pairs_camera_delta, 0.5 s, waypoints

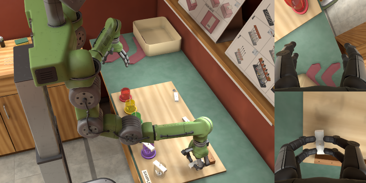R 280 341 1523, 1 76 65, -46 -57 68, 17, tips 19 -18 130, 18 15 130, -18 16 130, -18 -16 131. L -132 -180 1966, 2 76 65, -97 -13 18, 126, tips 18 74 147, 18 -74 146, -18 -74 147, -18 74 147. Base. Camera 1301, -2 -76 -65

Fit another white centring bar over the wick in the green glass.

R: position x=-57 y=-96 z=-4 rotation rx=-0.2 ry=-18.9 rz=-16.2 grip=-15 thumb thumb_x=+0 thumb_y=+5 thumb_z=-3 index index_x=+0 index_y=-10 index_z=-5 middle middle_x=+0 middle_y=-9 middle_z=-5 ring ring_x=+0 ring_y=+11 ring_z=-6 | L: position x=-1 y=+0 z=+0 rotation rx=+0.0 ry=+0.2 rz=-0.2 thumb thumb_x=+0 thumb_y=+0 thumb_z=+0 index index_x=+0 index_y=+0 index_z=+0 middle middle_x=+0 middle_y=+0 middle_z=+0 ring ring_x=+0 ring_y=+0 ring_z=+0 | base forward=+0 left=+0 turn_left=+0.0
